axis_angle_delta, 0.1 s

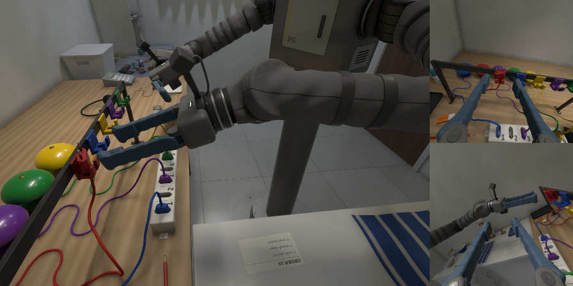R 596 53 1090, 23 97 6, 88 -19 -43, 48. L 764 183 1069, 83 -45 -33, -47 -88 0, 56. Camera 786 518 1282, -44 -69 -58, -84 54 -1

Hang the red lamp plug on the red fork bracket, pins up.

right position: 0.0 0.0 0.0
left position: -2.6 1.2 1.0; rotation: 0.02 0.19 -0.98 0.3; gripper: 9.0
